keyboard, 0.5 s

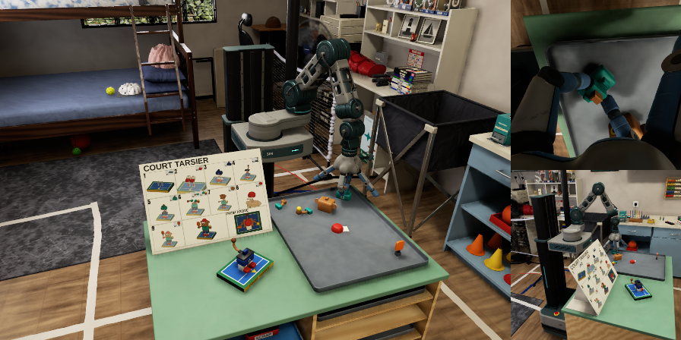R 358 793 1311, 0 100 0, -51 0 -86, 28, tips 0 -24 157, 125 0 138, 0 23 158, -125 0 138. Base. Camera 839, 0 47 88, 100 0 0

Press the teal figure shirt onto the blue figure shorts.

> a6 r29 s8 k1 l1 x22 thumb 0 21 -12 index -6 0 5 middle 0 -31 -20 ring 6 0 5
